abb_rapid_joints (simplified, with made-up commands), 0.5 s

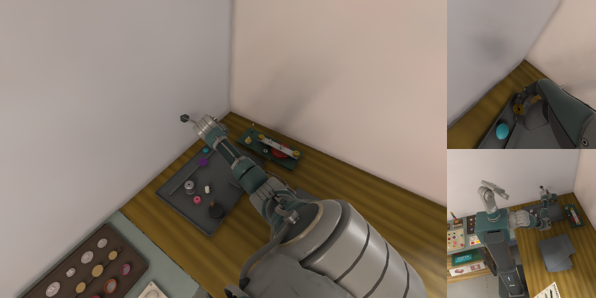R joints 22 29 0 75 -6 -75 69, 579 -480 36, 14 0 -99, 31 -95 4, 19, tips 15 27 125, 25 61 126, 6 62 125, -10 40 58, -21 40 53. Torso joints 763. Base. Head -46 48. Camera 109 -62 683, 47 -48 -75, -72 -70 0
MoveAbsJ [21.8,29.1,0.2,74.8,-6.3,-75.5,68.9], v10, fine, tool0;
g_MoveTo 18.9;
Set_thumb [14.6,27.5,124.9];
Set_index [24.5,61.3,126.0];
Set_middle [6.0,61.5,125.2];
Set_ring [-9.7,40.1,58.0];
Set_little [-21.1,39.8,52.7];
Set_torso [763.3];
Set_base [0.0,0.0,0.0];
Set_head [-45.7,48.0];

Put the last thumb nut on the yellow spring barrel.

MoveAbsJ [18.3,37.3,4.3,87.0,7.7,-78.6,54.4], v200, fine, tool0;
g_MoveTo 4.0;
Set_thumb [15.5,44.5,120.9];
Set_index [22.5,51.3,123.0];
Set_middle [5.9,55.3,122.8];
Set_ring [-9.8,41.6,56.4];
Set_little [-21.4,41.5,51.2];
